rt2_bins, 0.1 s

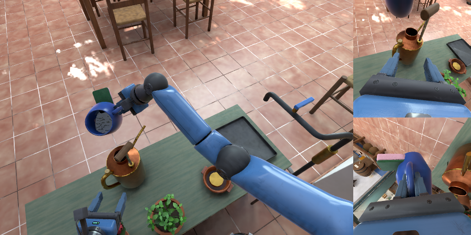R 797 97 307, 45 55 -70, -74 -21 -63, 18. L 515 234 257, 73 -43 -53, -50 -87 1, 66. Camera 293 110 902, 51 -25 -82, -47 -88 -2

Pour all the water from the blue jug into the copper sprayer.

0 126 129 128 126 118 144 254 128 128 128 128 128 128 76
